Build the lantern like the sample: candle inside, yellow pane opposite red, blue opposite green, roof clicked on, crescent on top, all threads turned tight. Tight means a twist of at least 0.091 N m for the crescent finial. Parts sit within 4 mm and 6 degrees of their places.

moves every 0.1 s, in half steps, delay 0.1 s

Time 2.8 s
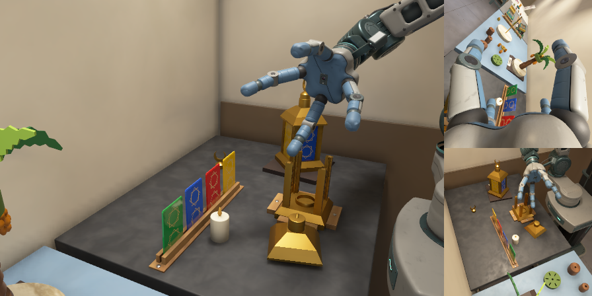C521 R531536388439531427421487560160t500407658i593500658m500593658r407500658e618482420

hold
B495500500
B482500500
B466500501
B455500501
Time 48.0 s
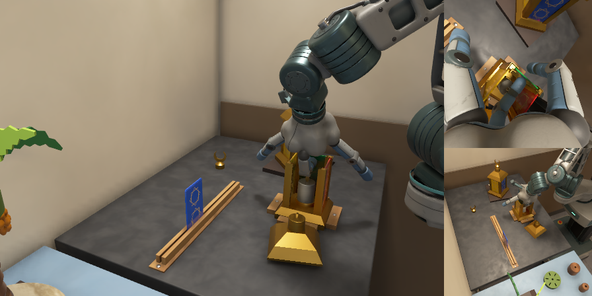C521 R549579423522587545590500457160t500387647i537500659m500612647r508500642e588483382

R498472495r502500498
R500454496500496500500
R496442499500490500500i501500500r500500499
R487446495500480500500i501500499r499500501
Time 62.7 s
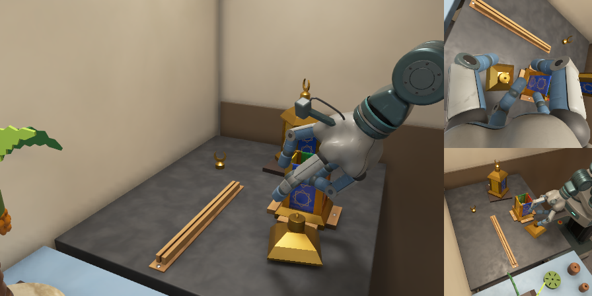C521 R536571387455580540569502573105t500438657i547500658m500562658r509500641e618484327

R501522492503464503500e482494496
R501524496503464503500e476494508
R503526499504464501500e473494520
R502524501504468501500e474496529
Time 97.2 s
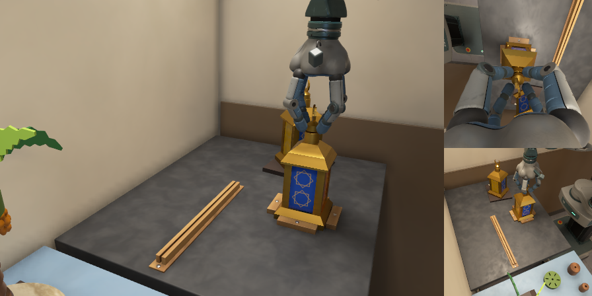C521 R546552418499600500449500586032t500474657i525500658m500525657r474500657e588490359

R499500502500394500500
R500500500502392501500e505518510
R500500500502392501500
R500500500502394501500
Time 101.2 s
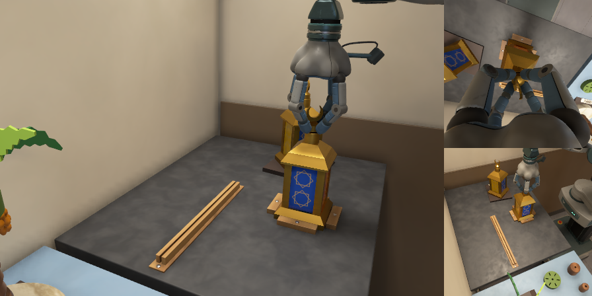C521 R546553418499600499419499441019t500481656i519500656m500519657r481500656e590496364

R500498500500606500500
R500498500500604500500
R498498499498604499500
R498498499498606499500
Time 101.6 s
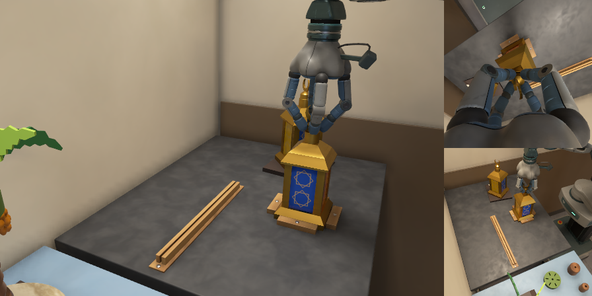C521 R546553418499600499401499515019t500481656i519500656m500519657r481500656e589493361

R500498500501606498500
R500498500501606498500
R498498499500606500500
R500498500498606499500
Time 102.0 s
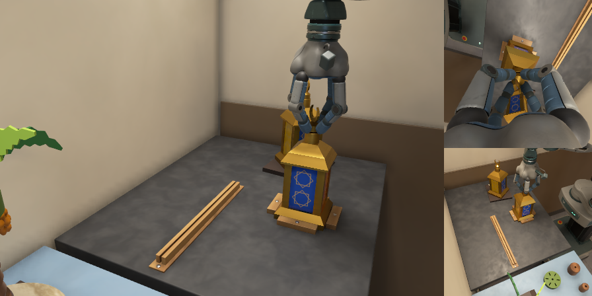C521 R546553418499600500440500580019t500481656i519500657m500519657r481500656e588490359

R500498500498606499500
R498498499498606499500
R500498500500606500500
R500498500500606500500
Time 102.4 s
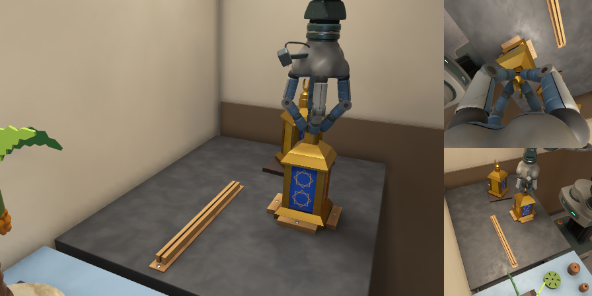C521 R546553418500600499523501597019t500481656i519500656m500519657r481500656e587488359

R500498500500606500500
R500498500498606499500
R498498499498606499500
R500498500500606500500
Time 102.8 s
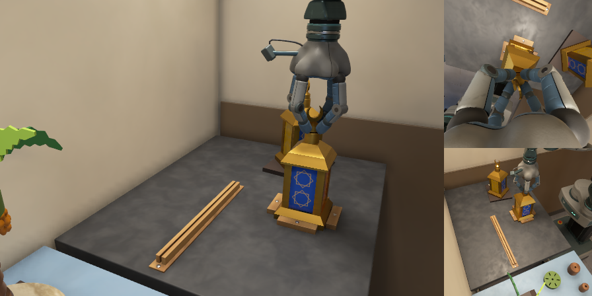C521 R546553418500600499585501553019t500481656i519500657m500519657r481500656e587487359

R500498500500606500500
R500498500499606502500
R500498500499600502500
R500498500500564500500
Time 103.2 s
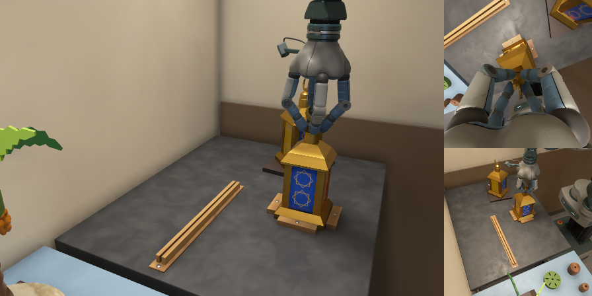C521 R546553418499600500599501488019t500481656i519500657m500519657r481500656e587486358

Ri484500492m499484492r513500494
R500498500500504500500
hold
hold
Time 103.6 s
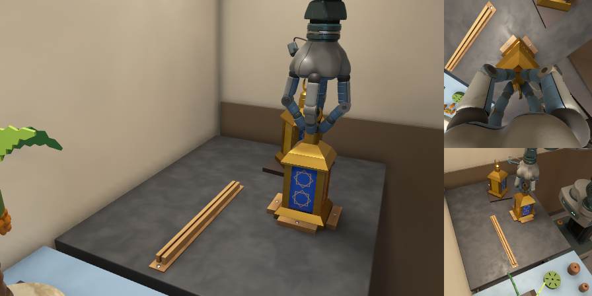C521 R546553418499600500592500460019t500481656i519500657m500519657r481500656e587486358

Rt500505498i492500496m499491496r507500497
R500496500500496500500t500501500i499500500m500501500r499500500
R500496500500492500500t500498500i502500500m500502500r498500500
R500496500500480500500t500496500i504500500m500503500r496500500e502508501
R500498500499446502500
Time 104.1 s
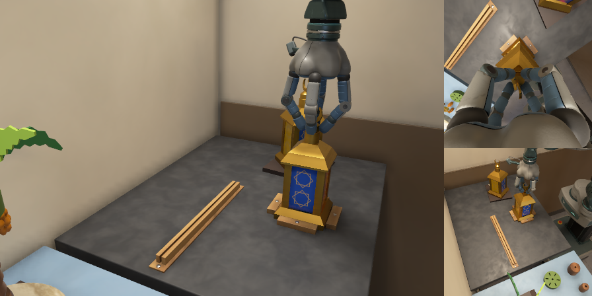C521 R546553418500600500594500465023t500479657i521500657m500521658r479500657e587486358

R500500500499412502500
R499500502500396500500r500500499
R500500500502392501500m500502500r500500499
R501500498502392501500r500500501
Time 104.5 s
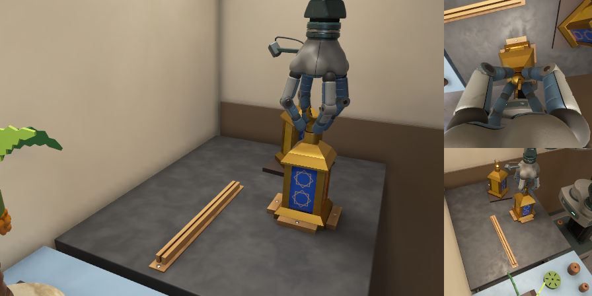C521 R545553418499600499596501527027t500476657i524500657m500523657r477500656e587487359

R500500500502392501500r500500501
R499500502500392500500t500499500i501500500m500501500r499500501e501510503
R500500500500392500500m500501500r499500500
R502500501500392500500t500499500r498500500
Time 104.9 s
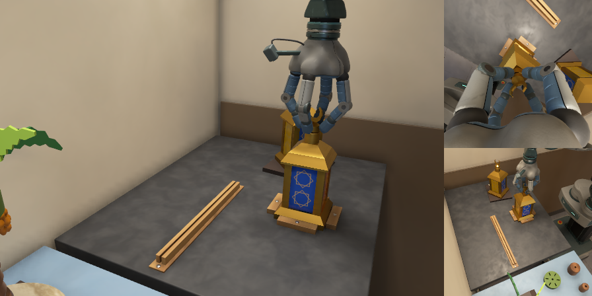C521 R546553418499600499549501587030t500476657i524500657m500525657r476500657e587488359

R500500500502392501500
R500500500502392501500i501500500
R500500500502392501500e503510503
R499500502500394500500t500499500
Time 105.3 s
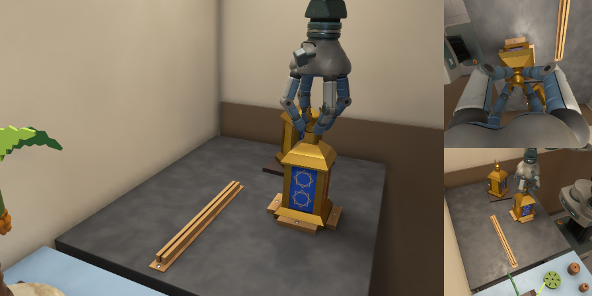C521 R546553417499600500472500596031t500475657i525500657m500525658r475500657e588489359

R500500500500392500500
R500500500502392501500
R500500500502392501500
R500498500502392501500e505518508
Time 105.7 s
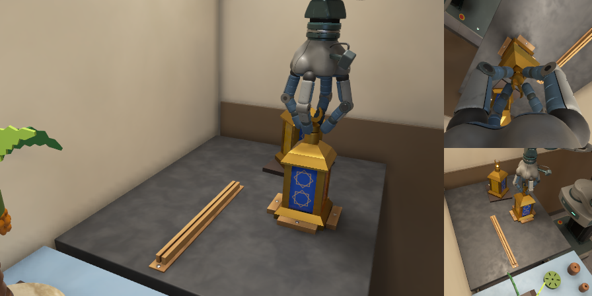C521 R546553418499600500412499548032t500474657i525500657m500525658r475500657e588491360

R500500500500392500500
R500500500500392500500
R500500500502394501500
R500502500502394501500
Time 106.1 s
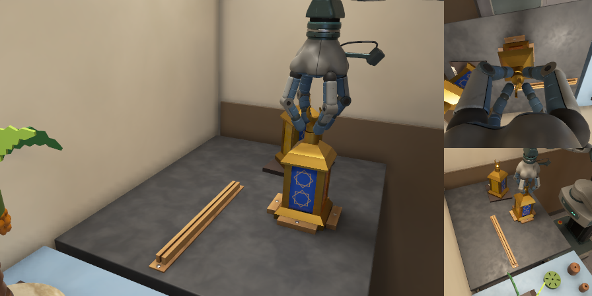C521 R545553418499600499404499470032t500474657i525500657m500525658r475500657e590494362

R500500500502392501500
R499500502500392500500
R502500501500394500500
R500500500500394500500
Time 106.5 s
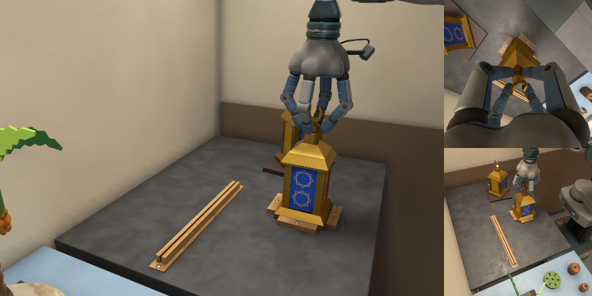C521 R545553418499600500446500416032t500474657i525500657m500525658r475500657e590496365

R500502500500394500500
R500502500500394500500
R500500500499400502500
R502500501499436502500
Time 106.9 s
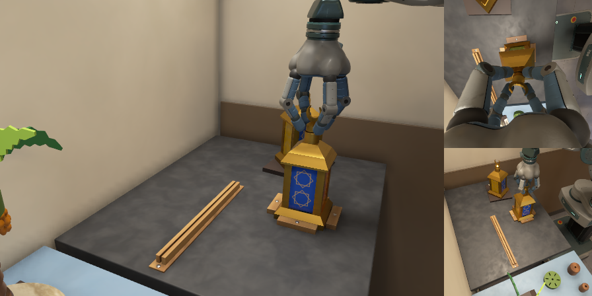C521 R545553418499600500530500405032t500474657i525500657m500525658r475500657e588497370

hold
R501500498498498499500
hold
hold
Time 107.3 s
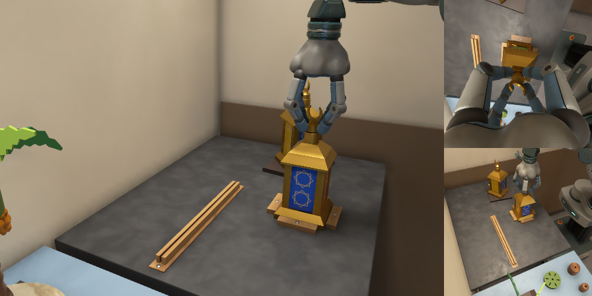C521 R546553417499600499548500412032t500474657i525500657m500525658r475500657e587496372

R500500500
Rt500504500i496500500m500495500r504500500
R500502500500502500500
R500502500500506500500t500504500m500495500r504500500
R500502500500508500500t500504501i496500501m500495500r504500501
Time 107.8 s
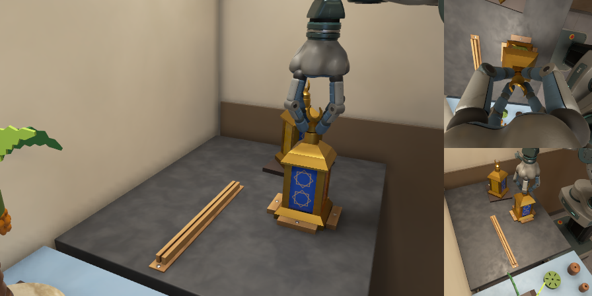C521 R546553417499600499547500411025t500478657i522500657m500521658r478500657e587496372

R500502500500514500500t500504500i496500500m500499499r504500500
R500500500500522500500t500499500i501500500m500500499r505500500
R500500500500544500500t500503498i496500498m500496498r503500498
R500500500500576500500t500507497i490500496m500489496r509500496
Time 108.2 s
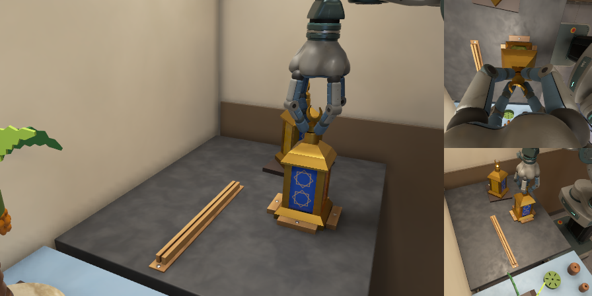C521 R546553417499600499537500407023t500479658i521500658m500521658r480500658e587496371

R500498500500598500500t500511496i484500493m500484493r514500493
R500498500500604500500t500512494i482500491m500482491r517500491
R500498500501606498500t500511495
R500498500498606499500
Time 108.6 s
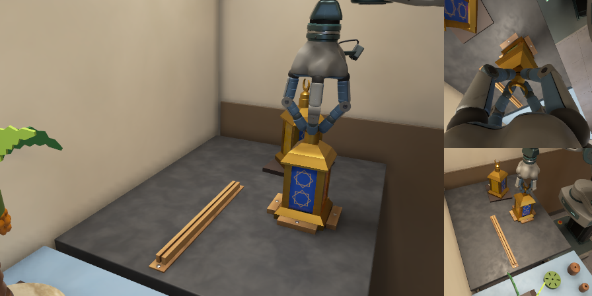C521 R546553418499600499465499406019t500481657i520500657m500519657r482500657e589496368

R500498500500606500500
R500498500501606498500
R501498498500606500500
R498498499498604499500
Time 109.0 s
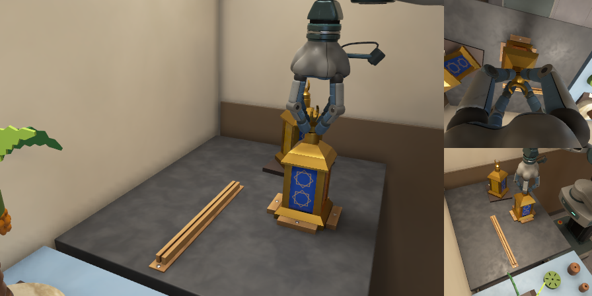C521 R546553418499600499413499450019t500481657i520500657m500519657r482500657e590496364

R499498497498604499500
R498498499501606498500
R498498499501606498500
R499498497500604500500
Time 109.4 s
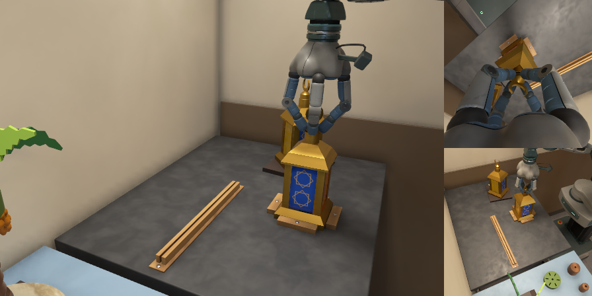C521 R546553418499600500406500535018t500481657i520500657m500519657r482500657e589493361

R498498499498606499500
R498498499498606499500
R498498499500606500500
R500498500500606500500r515500493
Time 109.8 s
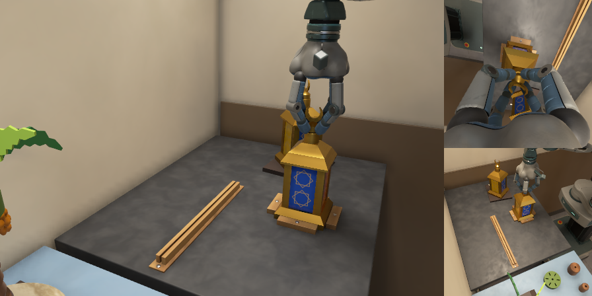C521 R546553418500600499458500591018t500481657i520500657m500519657r482500657e588491360

R500498500498606499500
R498498499498606499500
R498498499500606500500
R498498499500606500500
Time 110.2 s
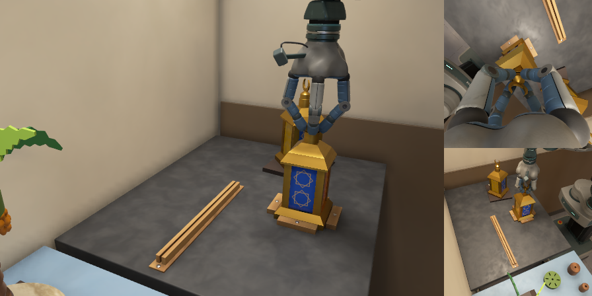C521 R546553418500600499533501594018t500481657i520500657m500519657r482500657e587489359

R500498500500606500500
R500498500500606500500
R500498500499606502500
R500498500499606502500
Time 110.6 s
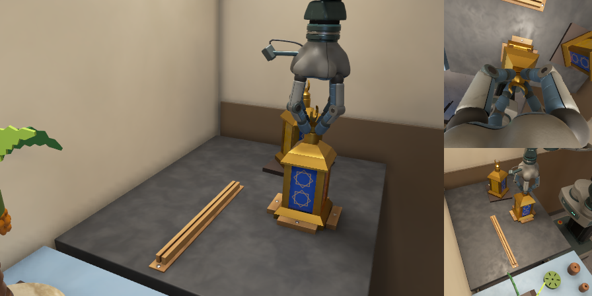C521 R546553417500600500590500544018t500481657i520500657m500519657r482500657e587487358

R500498500498606499500
R499498502498606499500
R499498502500584500500
R500498500500542500500i484500492m499482491r515500492
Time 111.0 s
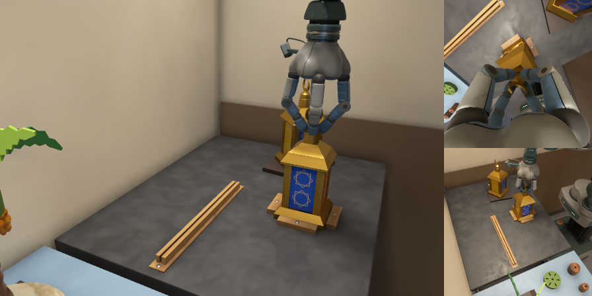C521 R546554417499600499597500478018t500481657i520500657m500519657r482500657e587486359

R500498500500512500500
Rm499482491
Rm499482491
Rm499482491
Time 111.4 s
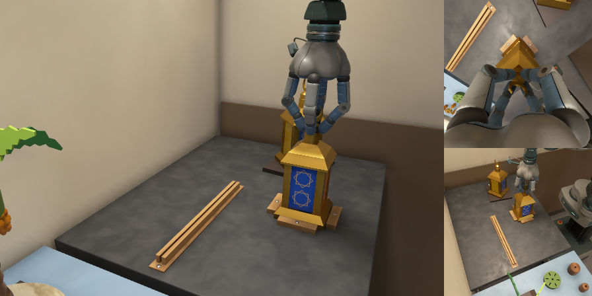C521 R546554417499600499592500460018t500481657i520500657m500519657r482500657e587486358

Rm499482491
Rm499482491
R500496500m498482491
Rm498482491
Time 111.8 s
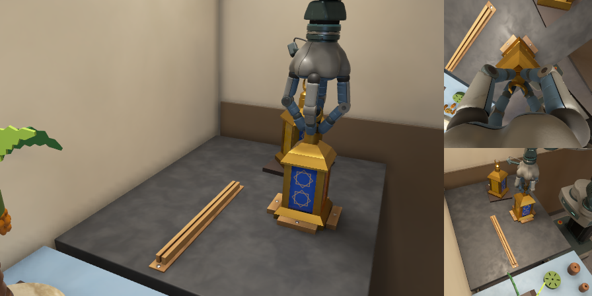C521 R546554417499600499592500460018t500481657i520500657m500519657r482500657e587486358

Rm498482491
Rm498482491
Rm498482491
Rt500508496i488500494m499486493r511500494
Rt500503499i496500498m500495498r504500498
R500494500500498500500t500499500i501500500m500501500r499500500
R500494500500492500500t500497500i503500500m500503500r497500500
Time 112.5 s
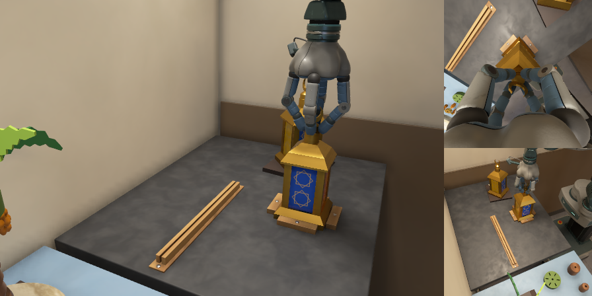C521 R546553417499600499592500460020t500480657i521500657m500519657r481500657e587486358

R500496500500480500500t500495500i504500500m500505500r495500500e502508501
R502498501500446500500
R502500501500412500500t500498500
R499500502502396501500r498500500
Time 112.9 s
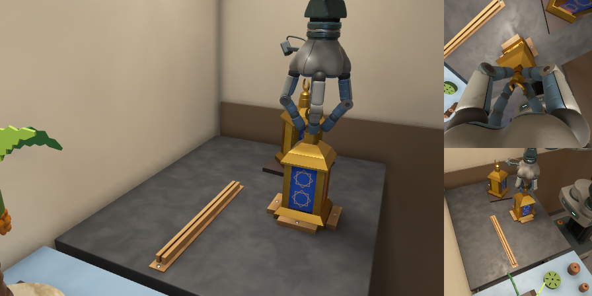C521 R546553417499600499598500478029t500476658i524500658m500524658r477500657e587487359

R500500500501392503500
R501500498500392500500t500499500m500501500
R500500500500392500500e501510503
R498502499500390500500
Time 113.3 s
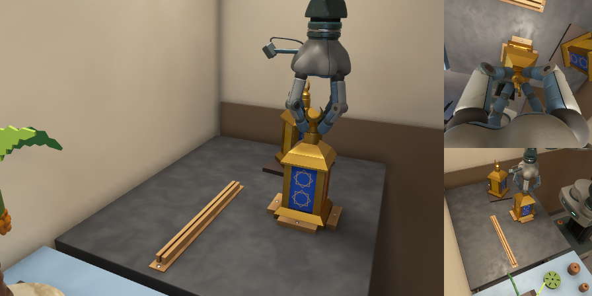C521 R546553418499600499579501561031t500475657i525500658m500525658r475500658e587487359

R502500501502392501500
R501500503502392501500
R500500500500392500500
R498500499500392500500e503512503
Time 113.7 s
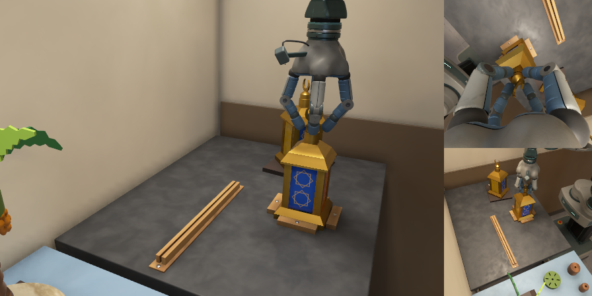C521 R546553418499600500522500598032t500474658i525500658m500526658r475500658e588489359

R500500500500392500500
R503500499502392501500
R500500500502392501500
R498500499500392500500e504516506
